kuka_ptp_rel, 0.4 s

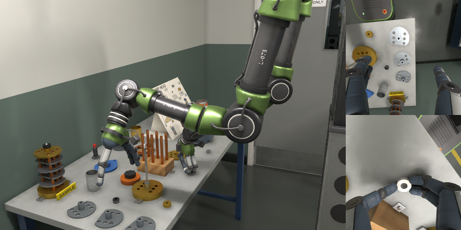R joints -28 3 69 -43 -62 -95, 465 -89 1, 1 0 -100, -77 64 -1, 21, tips 0 -20 130, 12 19 131, -12 18 132. L joints 6 6 100 -38 -92 -112, 506 335 202, 0 0 -100, 17 99 0, 126, tips 0 75 145, 12 -74 147, -12 -74 147. Torso joints 816. Base. Camera -22 1030 646, 42 -86 -30, -90 -43 -3

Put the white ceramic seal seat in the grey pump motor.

R: PTP_REL {A1 0.08, A2 -0.40, A3 1.68, A4 0.45, A5 -0.89, A6 -1.03}
R: GRIP(5.8)
R: SET_thumb({thumb_x 0.0, thumb_y 5.4, thumb_z -2.6})
R: SET_index({index_x 0.0, index_y -3.8, index_z -0.7})
R: SET_middle({middle_x 0.0, middle_y -1.2, middle_z -1.4})
L: PTP_REL {A1 0.01, A2 -0.05, A3 0.08, A4 0.00, A5 -0.01, A6 -0.01}
